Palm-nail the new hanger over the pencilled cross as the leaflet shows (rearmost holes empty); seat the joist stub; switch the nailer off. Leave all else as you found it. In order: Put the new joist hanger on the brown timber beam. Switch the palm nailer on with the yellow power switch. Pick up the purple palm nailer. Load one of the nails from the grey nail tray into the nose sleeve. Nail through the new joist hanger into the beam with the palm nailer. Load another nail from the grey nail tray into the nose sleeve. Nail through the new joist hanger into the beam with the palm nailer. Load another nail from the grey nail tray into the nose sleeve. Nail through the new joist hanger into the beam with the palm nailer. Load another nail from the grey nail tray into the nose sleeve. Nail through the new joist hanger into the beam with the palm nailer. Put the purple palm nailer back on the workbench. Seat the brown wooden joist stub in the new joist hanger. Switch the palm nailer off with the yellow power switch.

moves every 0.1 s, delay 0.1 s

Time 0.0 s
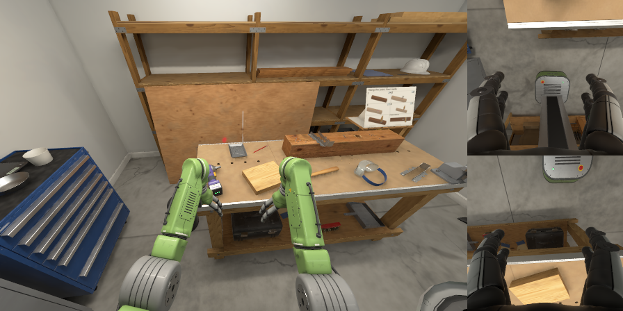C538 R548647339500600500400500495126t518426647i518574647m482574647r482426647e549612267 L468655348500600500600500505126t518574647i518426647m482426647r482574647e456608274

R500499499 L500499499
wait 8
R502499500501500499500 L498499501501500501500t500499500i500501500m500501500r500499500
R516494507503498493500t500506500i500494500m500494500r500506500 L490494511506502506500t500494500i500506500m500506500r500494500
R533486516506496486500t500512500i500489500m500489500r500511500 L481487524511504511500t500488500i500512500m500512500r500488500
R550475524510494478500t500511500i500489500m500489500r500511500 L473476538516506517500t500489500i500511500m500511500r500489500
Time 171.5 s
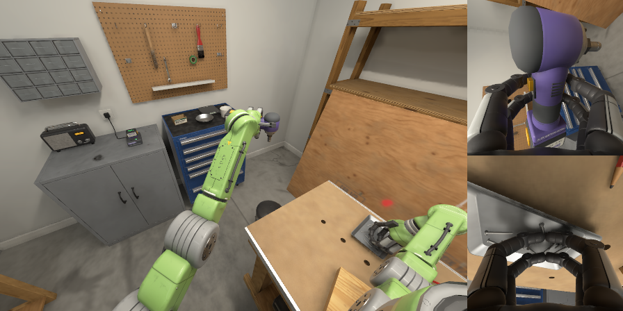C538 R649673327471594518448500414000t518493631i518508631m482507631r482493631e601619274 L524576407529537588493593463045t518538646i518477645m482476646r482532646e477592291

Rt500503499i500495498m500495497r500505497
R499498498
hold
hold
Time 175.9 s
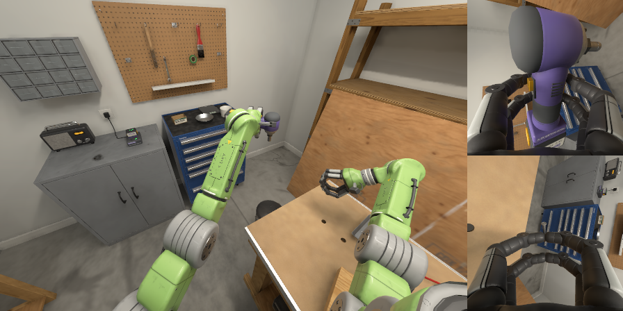C538 R594630365433566535453426548000t518493631i518507631m482506630r482494630e586597284 L524575407529537588493593463045t518538646i518477645m482476646r482532646e477591290

R480491511490511511500 Li498534484m498535483r498455481
R480491511490511512500 Li498534484m498535483r498455481
R479491511491511512500 Li498534484m498535483r498455481
R479491511491511511500 Li498534484m498535483r498455481
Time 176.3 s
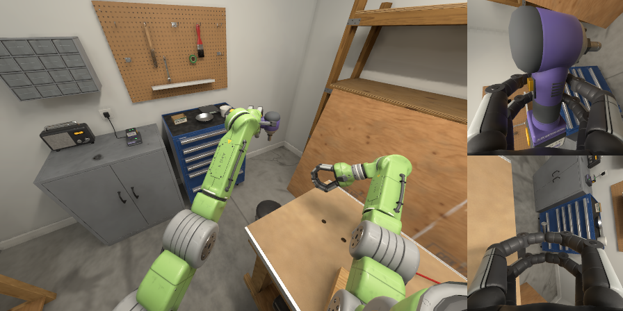C538 R586627371428560536474429566000t518493631i518507631m482506630r482494630e584596286 L524575406529537588493593463045t518538646i518477645m482476646r482532646e476590290

R479491511490511511500 Li498534484m498535483r498455481
R479491511490511512500 Li498534484m498535483r498455481
R479491511489510512500 Li498534484m498535483r498455481
R479492511489509512500 Li498534484m498535483r498455481
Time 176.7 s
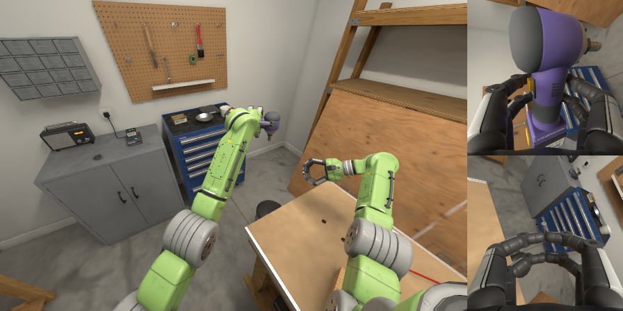C538 R579624376426554539494436577000t518493631i518507631m482506630r482494630e581596288 L524575406529537588493593463045t518538646i518477645m482476646r482532646e476590290

R480491512489508512500 Li498534484m498535483r498455481
R479492512488508512500 Lt501470492i498534484m498535483r498455481
R479491511488508512500 Li498534484m498535483r498455481
R479491511489508512500 Lt500470491i498534483m498535483r498455480
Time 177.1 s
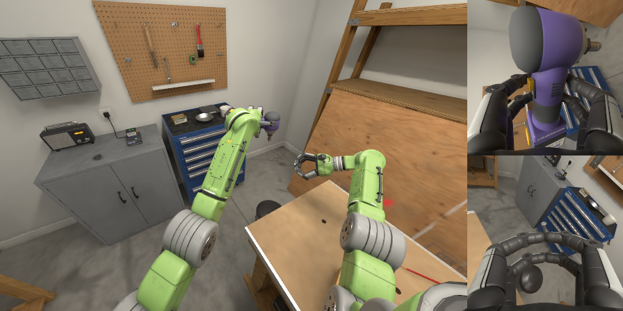C538 R569620383421547540517454587000t518493631i518507631m482506630r482494630e578593291 L524575406529537588493593463045t518538646i518477645m482476646r482532646e477590290

R480491511489508513500 Li498534483m498535483r498455480
R479491511488508513500 Li498534483m498535483r498455480
R479491511488508512500e497497506 Li498534484m498535483r498455480e501503504
R478492511489508512500 Li498534484m498535483r498455480
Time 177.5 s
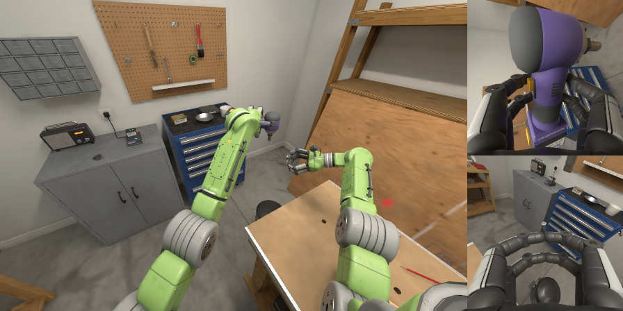C538 R561617389418539542534475591000t518493631i518507631m482506630r482494630e576592293 L524575406529537588493593463045t519538646i518477645m482476646r482532646e477590290

R473492514490507511500 Li498534484m498535483r498455480
R468492516492505508500 Li498534484m498535483r498455480
R471493513495503505500 Li498534484m498535483r498455480
R478495508 Li498534484m498535483r498455480
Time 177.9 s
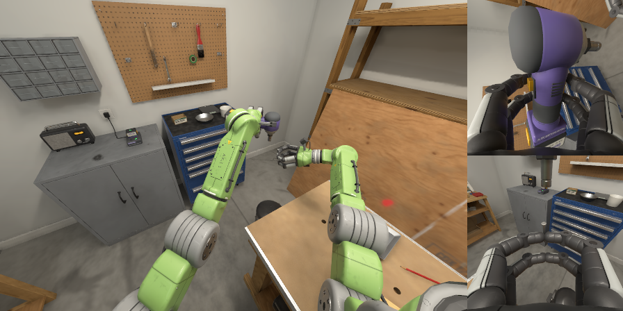C538 R552615395416533544544494589000t518493631i518507631m482506630r482494630e572592296 L524575406529537588493593463045t519538646i518477645m482476646r482532646e477592291

R488497503t500508494i500488492m500488492r500512492 Li498534484m498535483r498455480
Rt500505496i500492495m500492495r500508495e498526503 Li498534484m498535483r498455480
R499498497501501500500t500504497i500493496m500493496r500507496 Li498534484m498535483r498455480
Li498534484m498535483r498455480
